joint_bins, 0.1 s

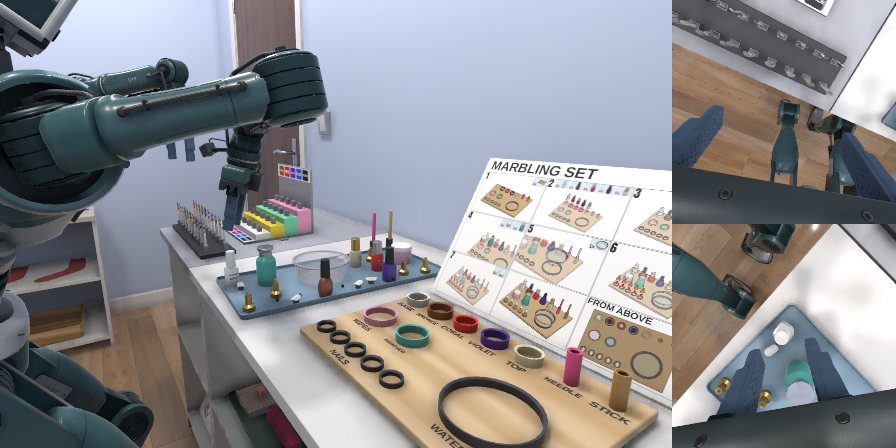R joints 106 40 -103 116 -68 76 -63, 360 -97 142, -17 18 -97, 72 69 0, 40. L joints 123 53 -101 112 -66 98 -122, 393 223 263, 0 0 -100, 0 -100 0, 110. Torso joints 341. Base. Camera -37 -863 335, 65 72 -23, 74 -67 -1

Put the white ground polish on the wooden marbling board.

123 130 125 131 122 120 137 92 128 128 128 128 128 128 128 255 128 128 128 128
